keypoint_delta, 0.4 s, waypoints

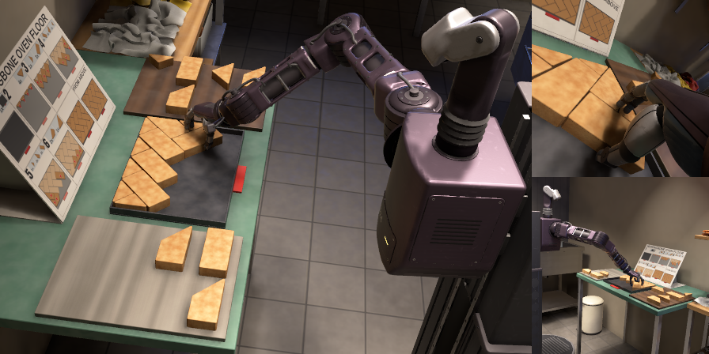R -74 1040 1338, -19 98 10, -61 -19 77, 61, tips 13 2 104, 20 76 105, 5 76 105, -8 35 53, -18 33 47. Base. Camera 1876, 5 65 76, 100 -8 0

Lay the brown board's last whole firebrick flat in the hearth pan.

R500492500501500499501501500t500500500m500500500r500500501l501499502 B500500500
